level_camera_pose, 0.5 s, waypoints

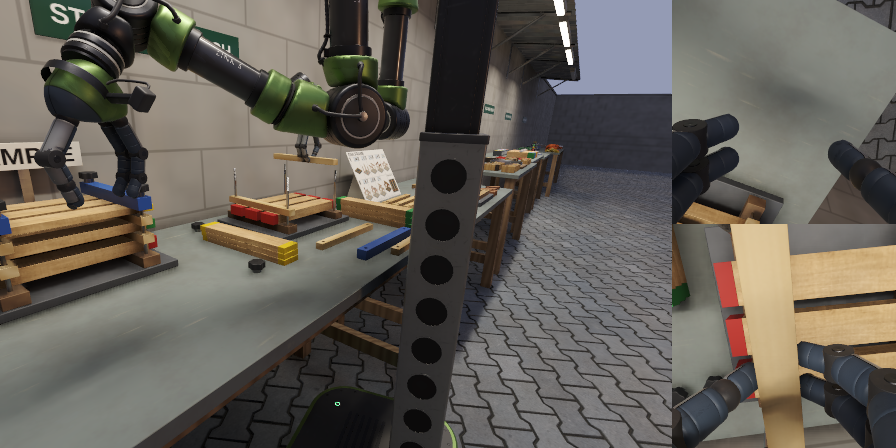R -93 124 1267, -3 100 -3, -59 -4 -81, 19, tips 0 -22 145, 12 14 147, -12 14 147. L -299 96 449, 0 100 0, -26 0 -97, 57, tips 0 37 145, 12 -37 147, -12 -36 147. Base. Camera 354, 1 28 96, 100 -4 0
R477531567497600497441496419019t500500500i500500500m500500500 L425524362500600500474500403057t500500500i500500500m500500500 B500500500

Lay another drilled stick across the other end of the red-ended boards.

R480534571498600497441496420004t500520492i500483493m500482492 L425524362500600500474500403056i500501500m500501500
